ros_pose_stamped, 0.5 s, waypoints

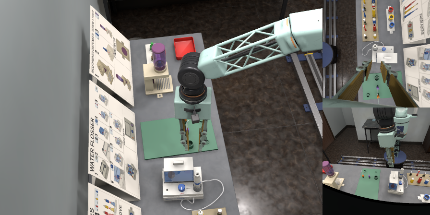R 1014 -120 233, 2 17 -98, 98 -19 -1, 36. Camera 1123 668 1546, 0 -59 -81, -99 9 -6
pose: {position: {x: 1.0142, y: -0.1200, z: 0.2334}, orientation: {x: -0.767, y: -0.635, z: -0.063, w: 0.062}}
gripper: {position: 0.0356}

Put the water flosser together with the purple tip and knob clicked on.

pose: {position: {x: 1.0163, y: -0.2939, z: 0.1617}, orientation: {x: -0.844, y: -0.528, z: -0.078, w: 0.049}}
